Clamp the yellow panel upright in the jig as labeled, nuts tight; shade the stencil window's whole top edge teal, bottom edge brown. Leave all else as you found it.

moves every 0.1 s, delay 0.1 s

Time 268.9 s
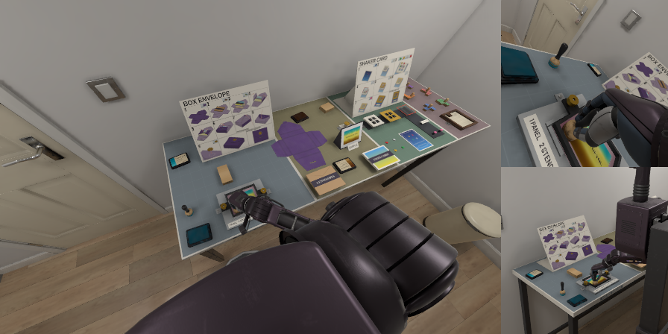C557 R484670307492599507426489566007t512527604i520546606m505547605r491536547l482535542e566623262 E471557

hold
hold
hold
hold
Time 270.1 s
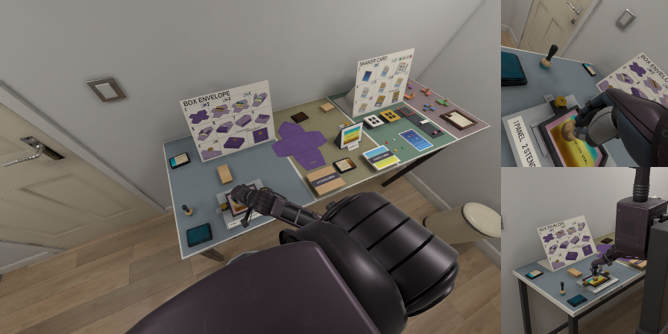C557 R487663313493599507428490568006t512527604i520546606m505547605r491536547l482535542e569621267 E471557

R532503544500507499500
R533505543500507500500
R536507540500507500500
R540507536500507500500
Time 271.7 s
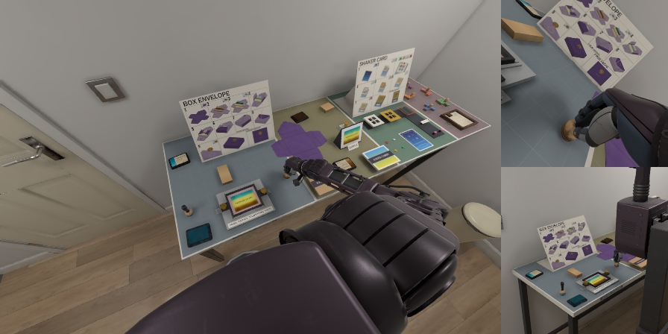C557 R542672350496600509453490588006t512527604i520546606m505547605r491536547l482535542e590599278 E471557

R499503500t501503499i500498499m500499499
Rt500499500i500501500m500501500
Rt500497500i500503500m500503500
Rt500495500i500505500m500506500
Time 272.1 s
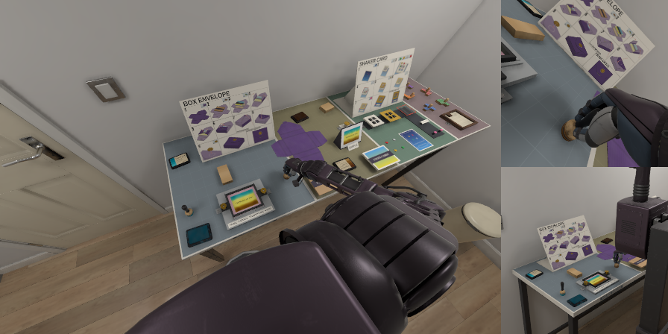C557 R542673350496600509453490588008t512526604i521547606m505547605r491536547l482535542e589600278 E471557

Rt500487500i500516499m500515500r500498502l500499503
Rt500490500i499514499m500513500r500499503
Rt500496500m500509500r500498506l501498505
Ri499503500r500500504l500499502
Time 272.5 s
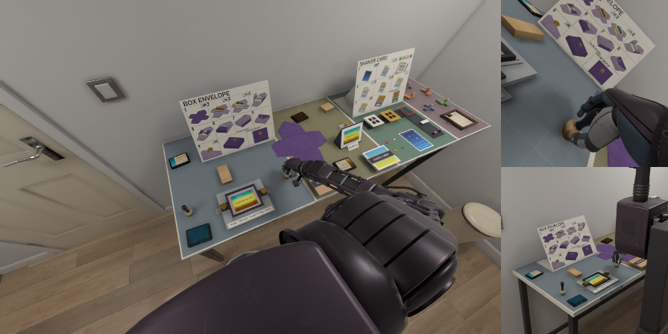C557 R542673350496600509453490588030t512516604i521559605m505559605r492535549l481534544e589600278 E471557

Rr500500502l501498503
Rr500500502
hold
Rl500500501
Rr500500502
hold
Rl500501501
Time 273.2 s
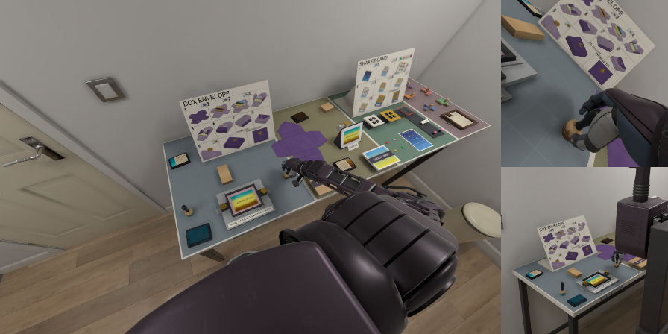C557 R542673350496600509453490588033t512517604i520562605m505562605r492534555l482532549e589600278 E471557

R499496500
R499490500
R499485500
R499483499
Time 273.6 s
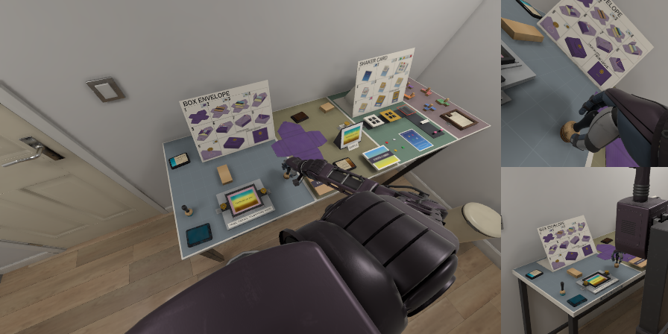C557 R542671350496600509453490588033t512517604i520562605m505562605r492534556l482533550e590599278 E471557

R499477499
R500465500e515474505
R499458497502500501500
R497460490505499503500
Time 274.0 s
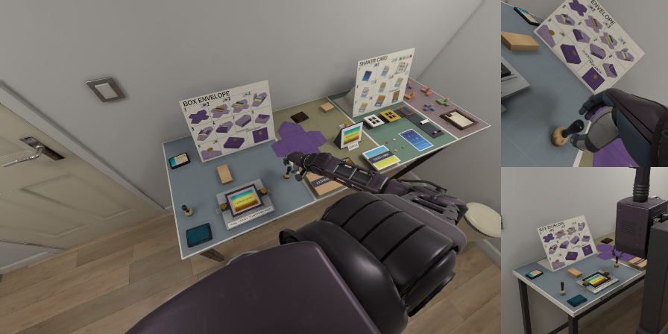C557 R542660350496600509453490588033t512517604i520562605m505562605r492534556l482533550e594593278 E471557

R495468481508499505500
R495476474512498507500
R495483469515498508500
R495486467516498509500
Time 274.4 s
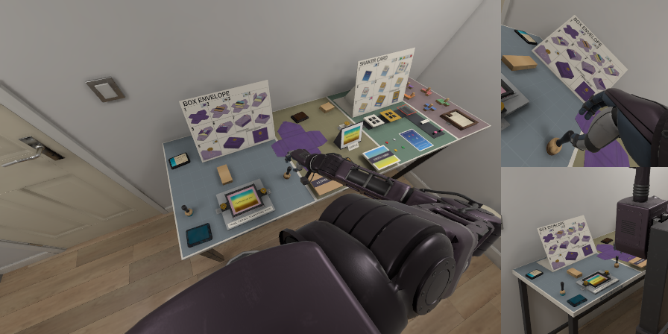C557 R540648343488597521453476585033t512517604i520562605m505562605r492534556l482533550e599589269 E471557

R495486467516498509500
R495486468515498509500
R496489475512499507500
R497494487507500504500
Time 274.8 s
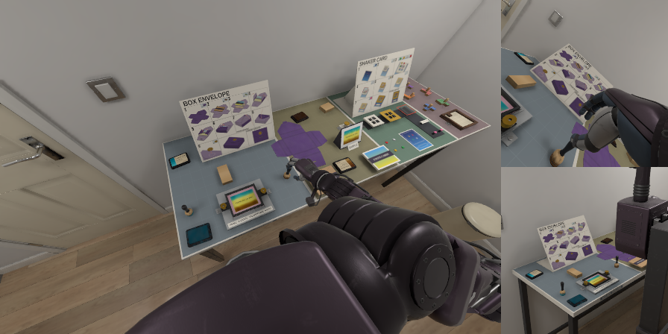C557 R538642331476589540455454576033t512517604i520562605m505562605r492534556l482533550e597594247 E471557

hold
hold
hold
hold
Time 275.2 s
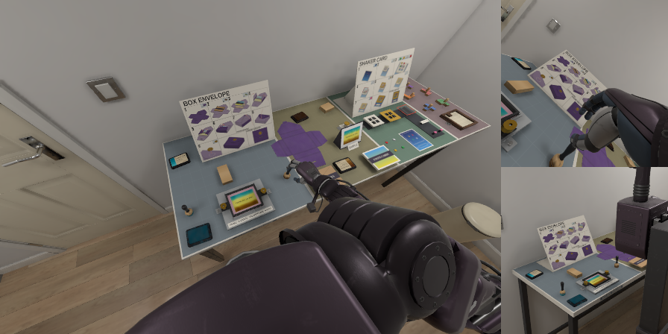C557 R538641329474586543456450574033t512517604i520562605m505562605r492534556l482533550e595595240 E471557

hold
R498501499
R497501499
hold
hold
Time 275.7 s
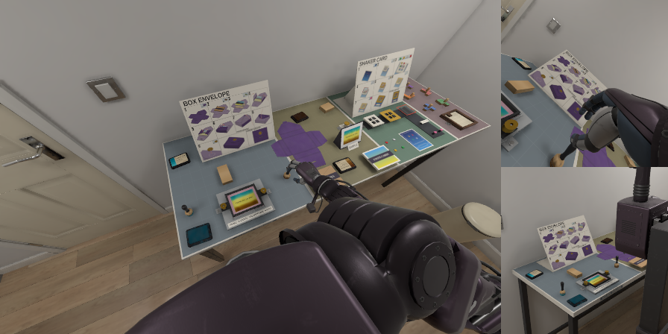C557 R538641329474586543456450574033t512517604i520562605m505562605r492534556l482533550e595595240 E471557

hold
hold
hold
hold
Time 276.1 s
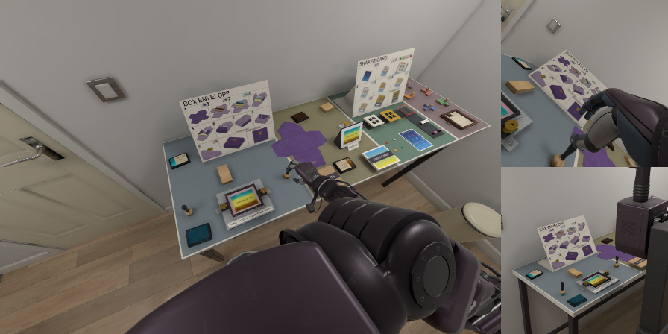C557 R538641329474586543456450574033t512517604i520562605m505562605r492534556l482533550e595595240 E471557

hold
hold
hold
hold
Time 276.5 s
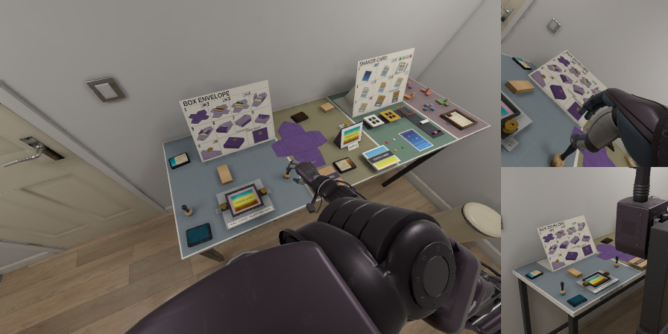C557 R538641329474586543456450574033t512517604i520562605m505562605r492534556l482533550e595595240 E471557

done
